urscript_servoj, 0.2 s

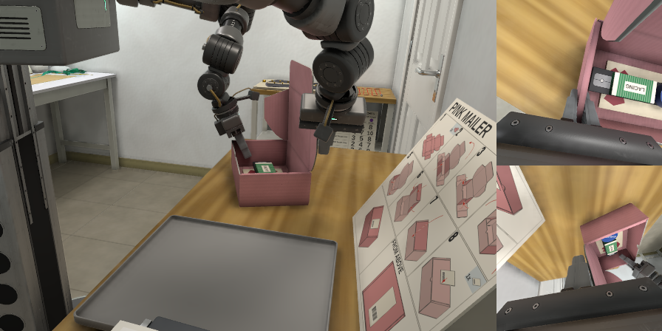R joints 87 35 -103 80 -48 20 59, 612 -171 153, 6 54 -84, -99 15 3, 0. L joints 82 10 -119 112 -72 -43 17, 470 117 43, 42 3 -91, 7 -100 0, 9. Torso joints 776. Base. Camera 431 -897 383, 4 94 -35, 100 -3 3
servoj([1.5133, 0.6038, -1.7901, 1.3997, -0.8407, 0.3413, 1.0380]) # right
rq_move(255) # right
servoj([1.4238, 0.1812, -2.0791, 1.9490, -1.2484, -0.7486, 0.2993]) # left
rq_move(234) # left
set_torso([0.776])
set_base([0.000, 0.000, 0.0000])

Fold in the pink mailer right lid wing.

servoj([1.4943, 0.6860, -1.7652, 1.6061, -0.7912, 0.1505, 1.0730]) # right
servoj([1.4236, 0.1805, -2.0811, 1.9508, -1.2506, -0.7540, 0.3047]) # left
rq_move(255) # left
set_base([0.000, 0.000, -0.0003])
